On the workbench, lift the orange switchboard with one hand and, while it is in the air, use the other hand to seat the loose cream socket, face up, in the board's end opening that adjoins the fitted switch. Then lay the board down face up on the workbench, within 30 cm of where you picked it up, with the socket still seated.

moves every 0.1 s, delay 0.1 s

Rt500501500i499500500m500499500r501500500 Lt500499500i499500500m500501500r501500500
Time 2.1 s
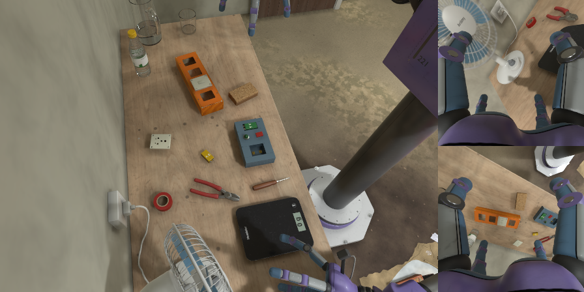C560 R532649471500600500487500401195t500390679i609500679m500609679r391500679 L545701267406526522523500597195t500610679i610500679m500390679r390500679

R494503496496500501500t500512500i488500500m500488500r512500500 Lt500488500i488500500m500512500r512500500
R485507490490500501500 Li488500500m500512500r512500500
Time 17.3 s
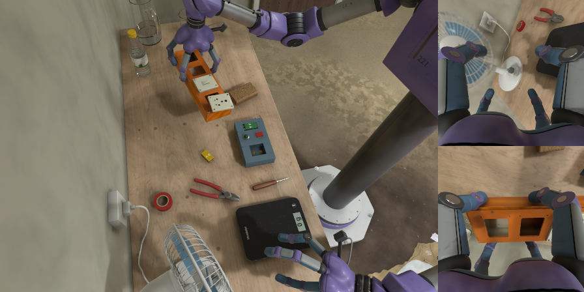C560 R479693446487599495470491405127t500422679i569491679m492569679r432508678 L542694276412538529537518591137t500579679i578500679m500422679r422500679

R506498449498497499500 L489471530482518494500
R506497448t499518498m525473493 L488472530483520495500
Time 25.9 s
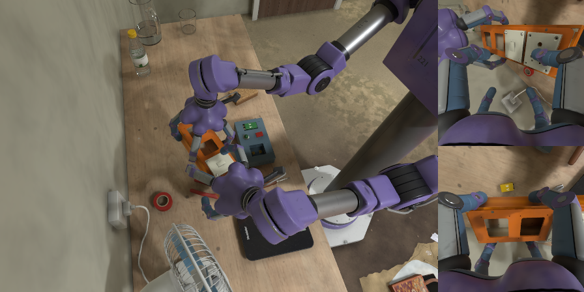C560 R490692367489599493480491402127t500422679i569491679m493569679r432509678 L502674328456567560583556498120t500570679i570500678m500430678r430500679

R498500510t498518499 L514473494
R497502521t498518499 L523468494
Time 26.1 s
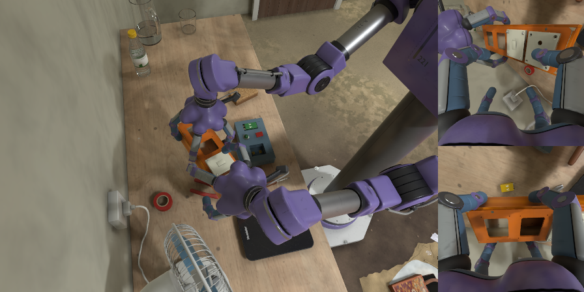C560 R490692368489599492480490402127t500422679i569491679m493569679r432509678 L504669327456567559583556498120t500570679i570500678m500430678r430500679

R495505535499501498500t498518499 L531468496
R493507546499502498500t498518499 L533472497
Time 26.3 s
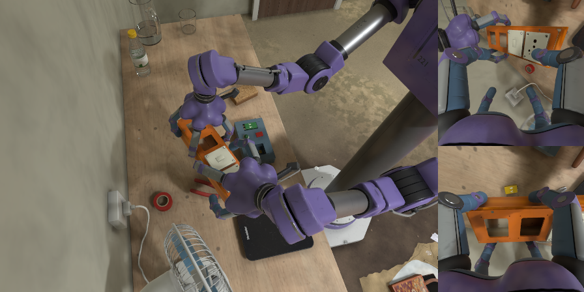C560 R489692373489599492480490402127t500422679i569491679m493569679r432509678 L509662326455567559582557498120t500570679i570500678m500430678r430500679

R492508553499503498500t498518499 L527479498
R492507554499503498500t498518499 L519486499
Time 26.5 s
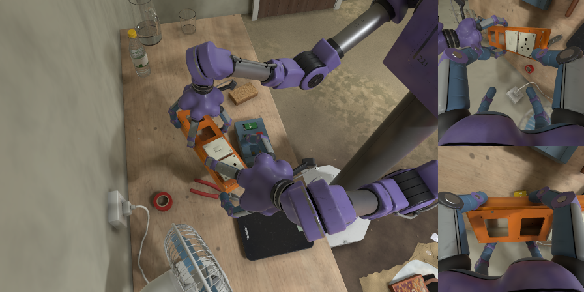C560 R487694383490599492478490403127t500422679i569491679m493569679r432509678 L516657325455567559582557499120t500570679i570500678m500430678r430500679

R492508554499502498500t498518499 L510493500
R492508555499502498500t498518499
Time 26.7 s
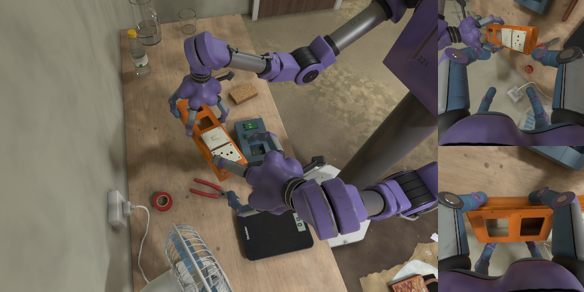C560 R485696395490599493476490403127t500422679i569491679m493569679r432509678 L520654325455567559582557498120t500570679i570500678m500430678r430500679

R493508555499503498500t498518499
R492507555500503498500t498518499 L500500500
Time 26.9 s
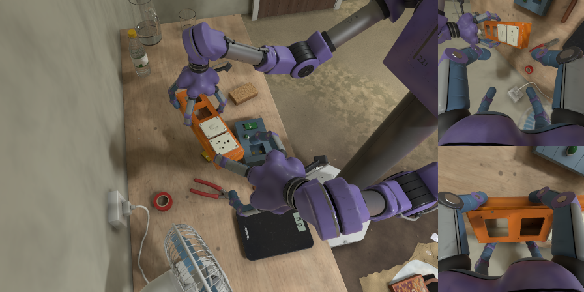C560 R484698406491599492475490404127t500422679i569491679m493569679r432509678 L520654325455567559582557498120t500570679i570500678m500430678r430500679

R492508554500502498500t498518499
R492508554499502498500t498518499
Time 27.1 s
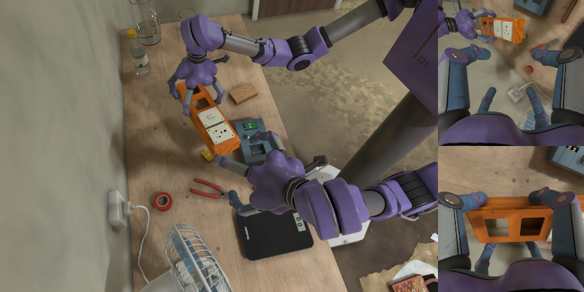C560 R482700418492599493473491404127t500422679i569491679m493569679r432509678 L520654325456567560582557498120t500570679i570500678m500430678r430500679

R493508555499503498500t498518499
R493507555499503498500t498518499
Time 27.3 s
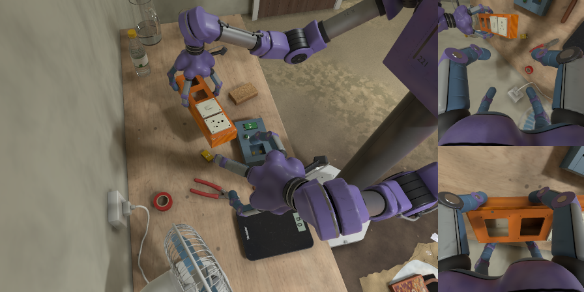C560 R480702429493600493471491405127t500422679i569491679m493569679r432509678 L520654325456567560582557498120t500570679i570500678m500430678r430500679

R492507554t498518499
R492508554500502499500t498518499
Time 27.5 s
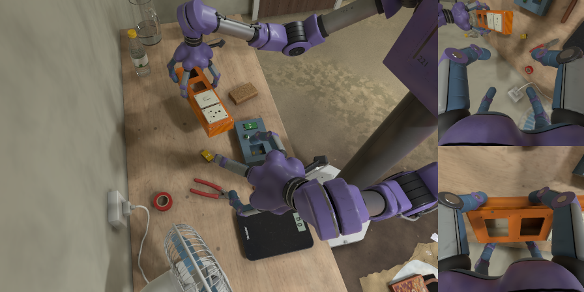C560 R479703441494600493469492405127t500422679i569491679m493569679r432509678 L520654325456567560582557498120t500570679i570500678m500430678r430500679

R493508555500503499500t498518499
R493507555499503498500t498518499
